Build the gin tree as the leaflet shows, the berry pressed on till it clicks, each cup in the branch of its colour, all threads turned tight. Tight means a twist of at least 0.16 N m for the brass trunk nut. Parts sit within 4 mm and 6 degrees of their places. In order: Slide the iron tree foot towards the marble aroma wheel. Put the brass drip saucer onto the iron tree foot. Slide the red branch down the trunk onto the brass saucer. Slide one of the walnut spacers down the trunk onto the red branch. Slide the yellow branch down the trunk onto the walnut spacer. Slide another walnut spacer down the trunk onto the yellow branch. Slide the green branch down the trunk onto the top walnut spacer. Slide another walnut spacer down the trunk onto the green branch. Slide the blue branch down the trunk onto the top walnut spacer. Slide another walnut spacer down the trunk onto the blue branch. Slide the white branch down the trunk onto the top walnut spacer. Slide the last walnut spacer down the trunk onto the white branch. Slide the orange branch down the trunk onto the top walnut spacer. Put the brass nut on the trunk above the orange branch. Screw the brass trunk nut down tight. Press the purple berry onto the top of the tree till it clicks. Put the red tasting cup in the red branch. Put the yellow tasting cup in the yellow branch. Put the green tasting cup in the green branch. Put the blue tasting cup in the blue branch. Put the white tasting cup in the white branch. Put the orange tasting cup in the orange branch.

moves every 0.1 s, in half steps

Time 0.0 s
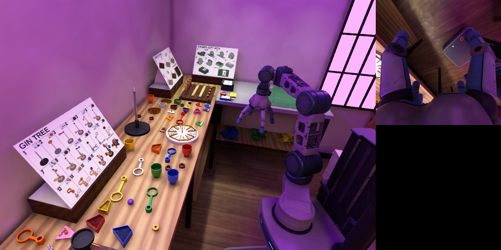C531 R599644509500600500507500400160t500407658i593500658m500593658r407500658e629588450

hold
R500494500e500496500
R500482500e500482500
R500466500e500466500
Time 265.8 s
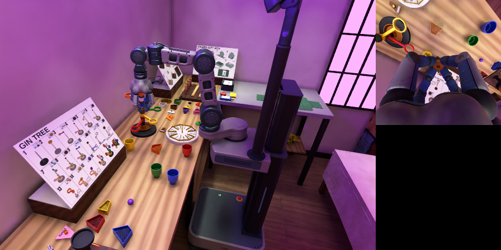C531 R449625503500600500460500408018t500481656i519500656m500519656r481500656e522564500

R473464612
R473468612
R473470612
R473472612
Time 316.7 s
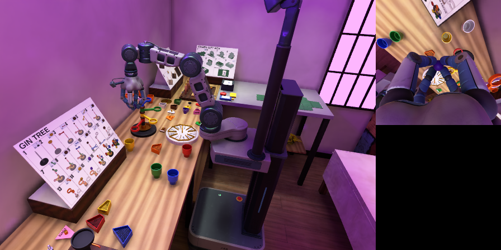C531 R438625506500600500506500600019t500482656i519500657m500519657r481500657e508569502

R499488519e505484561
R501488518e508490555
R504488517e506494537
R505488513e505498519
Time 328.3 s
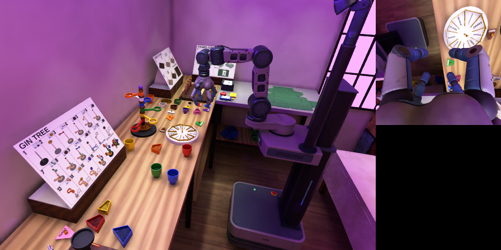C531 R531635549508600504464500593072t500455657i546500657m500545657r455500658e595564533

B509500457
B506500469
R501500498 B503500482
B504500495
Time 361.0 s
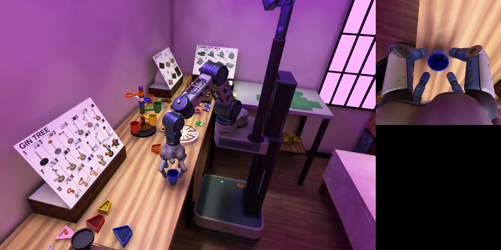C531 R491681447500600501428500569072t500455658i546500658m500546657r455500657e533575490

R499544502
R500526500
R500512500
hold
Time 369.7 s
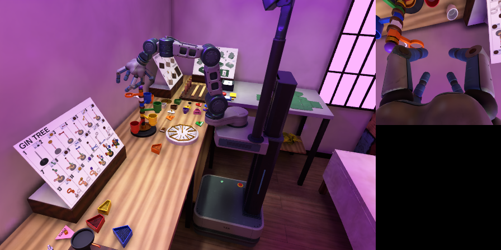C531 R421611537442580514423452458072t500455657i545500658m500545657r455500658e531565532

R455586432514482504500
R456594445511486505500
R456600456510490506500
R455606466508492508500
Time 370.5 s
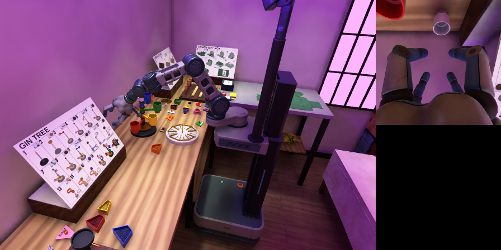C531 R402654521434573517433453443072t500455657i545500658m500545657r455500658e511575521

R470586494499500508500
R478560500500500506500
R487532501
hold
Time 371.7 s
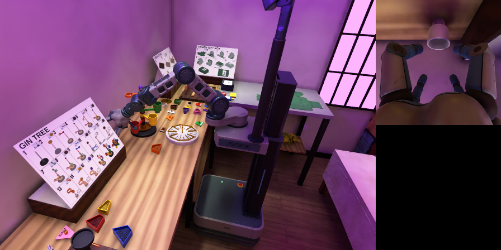C531 R396671521431571517435450443098t500441657i558500658m500558657r442500658e500585519

R488534504
R490536504r499500500
R490534504
R495528502
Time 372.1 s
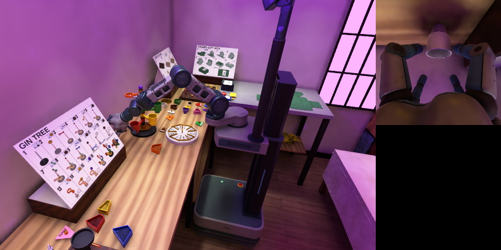C531 R394678522432571517435450443099t500441657i559500658m500559657r441500658e496589519

R497520501
R500510500
R500502500
hold
hold
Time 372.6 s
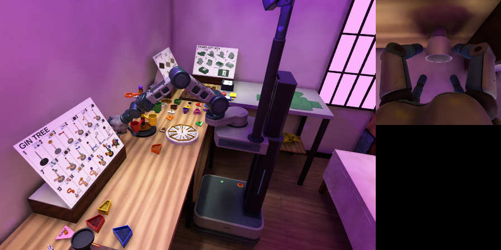C531 R394680522431571517435450443099t500441657i559500658m500559657r441500658e494591519

Rt500512500i488500500m500488500r512500500
hold
Rt500511500i489500500m500489500r511500500
Rt500507499i489500498m500489498r510500498
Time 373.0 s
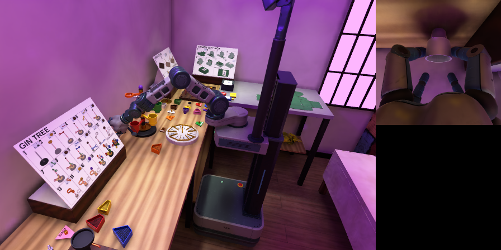C531 R394680522431571517435450443077t500452658i549500658m500548657r452500658e494591519

Rt500514496i478500494m500478494r521500494
Rt500519494i470500490m500473491r527500491
R500492500t500514496i477500494m500484495r517500495
R500480500t500508499i484500497m500501501r500500501
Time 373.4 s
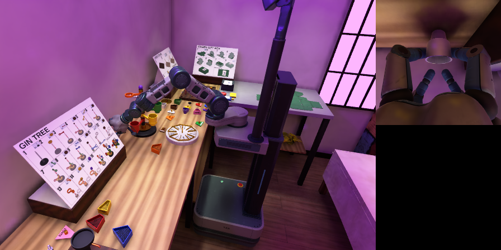C531 R393679522431571517435450443051t500455656i547500657m500525651r475500651e495591519

R504456502t500504500i489500498m500512505r488500505
R508428501t500502500i492500499m500515505r485500505
R521406502t500502500i495500499m500513503r487500503
R538394503503496499500t500501500i497500500m500510502r490500502e563440504
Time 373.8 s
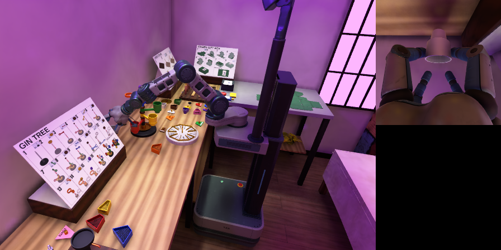C531 R397663522431571517435450443068t500453657i547500657m500540656r460500656e501583521

R548388505505494498500t500501500i498500500m500507501r493500501
R553386507505496498500t500501500i499500500m500505501r495500501
R550388514505496498500t500503499i495500499m500499500r500500499
R547388522503494497500t500506499i490500498m500494499r506500499
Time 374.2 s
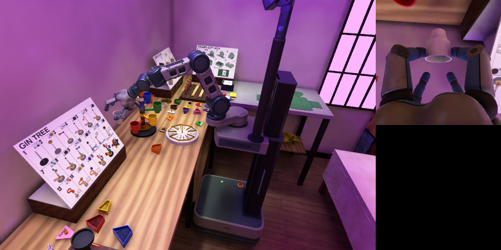C531 R407640524431570516437453438073t500452657i548500658m500544657r456500657e517571523

R542390535502490496500t500508498i486500497m500490498r510500498
R534394553500488494500t500508498
R523400570500486494500t500509499m500494499r506500499
R517404580498484495500t500506499i490500498m500500501r499500500
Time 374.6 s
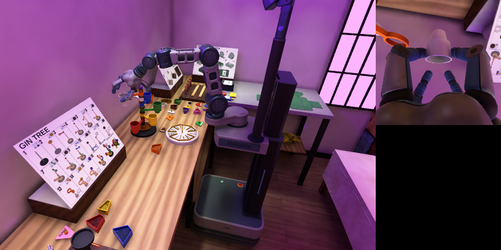C531 R414618535432573510442455432062t500454657i547500657m500535655r465500655e529565531

R508412590495482496500t500505500i492500499m500504501r496500501
R503418598493480495500t500504499i494500499m500506501r494500501
R496426604493478495500t500503500i495500499m500506501r494500501
R494430610493478495500t500503500i496500499m500505501r495500501
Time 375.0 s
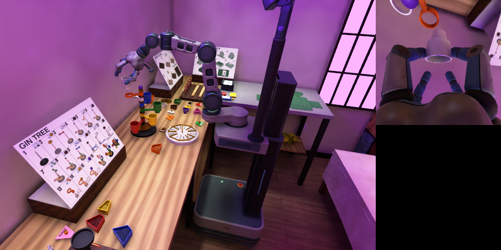C531 R414601554434575498451454426069t500453657i548500658m500541656r459500656e529564546

R494446597493478497500t500502500m500504501r496500501
R497472575494480498500i496500500
R498488551496482498500
R498492540496484500500m500502500r499500500
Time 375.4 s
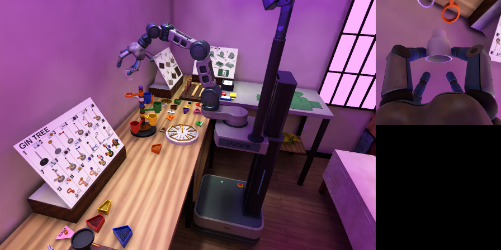C531 R414595568436576487460453422072t500453658i549500658m500544657r456500657e521566565

R498492542496484500500m500501500
R499492545496482500500
R505522541497474501500i494500499m500499500r501500500
R509560536498464506500t500503500m500498500r502500500e503514566
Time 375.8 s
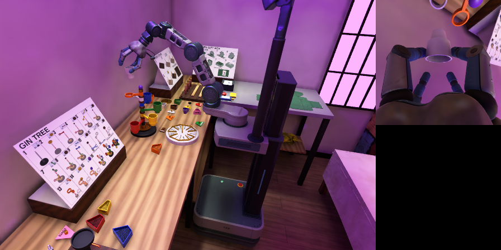C531 R414597577438575476473451417072t500453658i549500658m500544657r456500657e513572582

R513578521497458507500e518502544
R514590502499462508500t500503499r501500500
R512594486499468508500i495500499m500501500r499500500
R512574477501478507500i496500499
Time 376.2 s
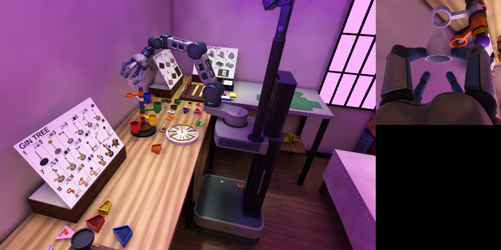C531 R417615575442571460498450414071t500453657i548500658m500543657r457500657e518571587

R508546486501488503500t500502500r498500500
R504522495
R501508498500498500500t500503500i493500499m500498500r501500500
Rt500505499i492500498m500497499r503500499
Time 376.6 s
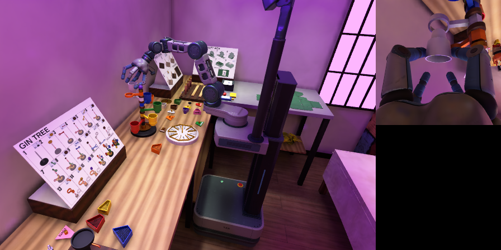C531 R418619574443571458502450413071t500453658i548500658m500543657r456500657e519571586

Ri492500499
Rt500504499i494500499m500499500r501500500
R502506501t500503499i495500499m500501500r499500500
R504514500t500502500i496500500m500502501r498500501
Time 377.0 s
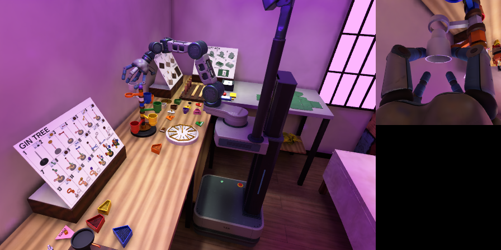C531 R418620574443571458502450413070t500453657i548500658m500542657r457500657e519571586

R503524499502500501500m500503501
R500534500i495500499m500501500
R500536500t500503499
R501530503i495500499
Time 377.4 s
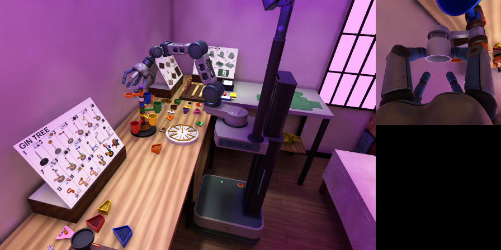C531 R418627574443571458502451413072t500453658i548500658m500543657r456500657e520570585

R502522501i496500499m500501500
R502516501i495500499m500499500r501500500
R500510500t500505499i492500498m500497499r503500499
Rt500506499i490500498m500496499r505500499
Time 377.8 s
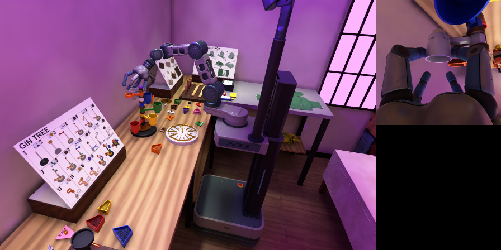C531 R418630574443571459502451413071t500453657i548500658m500543657r457500657e519570585

hold
Ri492500499r502500500
Rt500504499i494500499m500501500r499500500
Rt500503500i496500500
Rt500501500i499500500m500501500r499500500
Rt500499500i501500500m500501500r499500500
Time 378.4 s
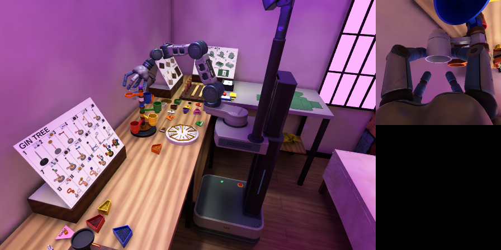C531 R418630574443571459502451413069t500453657i548500658m500541656r459500656e519570585

Rt500497500i503500500m500503500r497500500
Rt500495500i505500500m500507500r494500500
Rt500486500i514500500m500516501r483500501
Ri511500500m500515501
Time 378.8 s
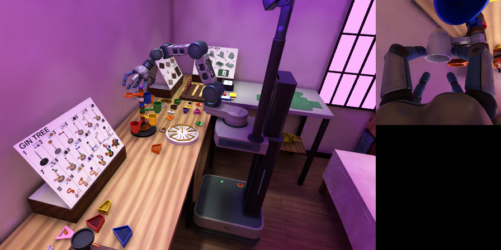C531 R418630574443571459502451413082t500446658i554500658m500547656r453500657e519570585

Rt500494500i506500500
Rm500506501r494500500
hold
R504498502
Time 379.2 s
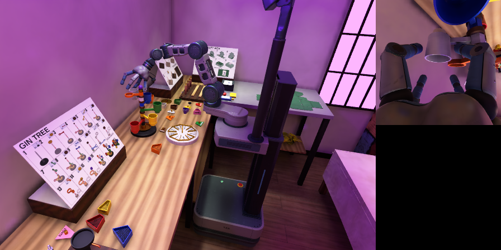C531 R418630574443571459502451413100t500440658i560500658m500559658r441500657e519570585

R512492507
R525482519
R539472531
R548470546503500499500
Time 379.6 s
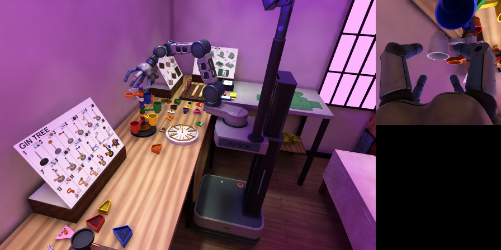C531 R423627578442571459502451413100t500440658i560500658m500559658r441500657e524569586

R550482573511498494500
R545500594522496489500
R534522607527494487500
R523540607527494487500
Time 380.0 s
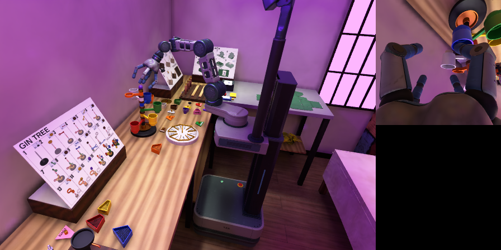C531 R433627599449580469501465406100t500440658i560500658m500559658r441500657e527569592

R516554604527492487500
R513562600526490489500
R511566600525490491500
R508568601524492490500
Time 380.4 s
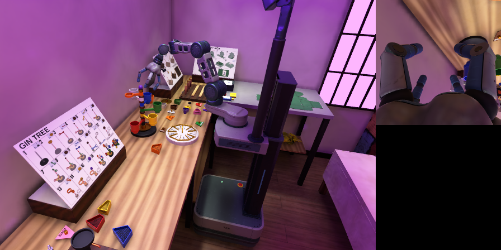C531 R436641621457588481506482402100t500440658i560500658m500559658r441500657e524572599

R505570597524490490500
R503572597524490490500
R501572596524490490500
R501572598524488490500
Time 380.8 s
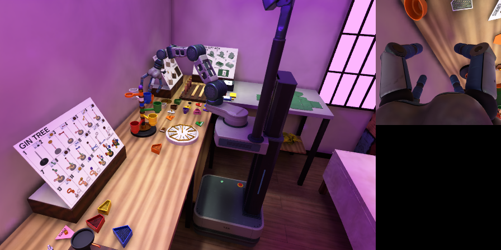C531 R438656642465593492514497401100t500440658i560500658m500559658r441500657e518580607

R501572598525486491500
R499568597526484489500
R494562593526484489500
R488556586524482488500
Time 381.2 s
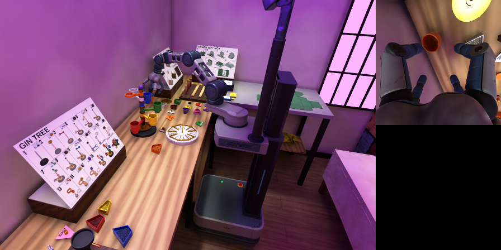C531 R438670662473596504526511404100t500440658i560500658m500559658r441500657e511591616

R488540566521484491500
R489524541516488493500
R492508518
hold
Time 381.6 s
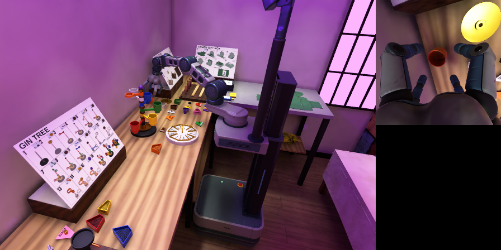C531 R436674670476597510534518408100t500440658i560500658m500559658r441500657e507601619

hold
hold
hold
hold
R498500499
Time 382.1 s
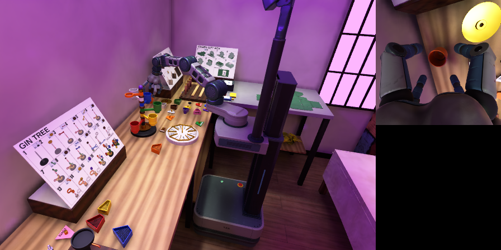C531 R436674670476597510534518408100t500440658i560500658m500559658r441500657e507600619

R497500501
hold
hold
hold
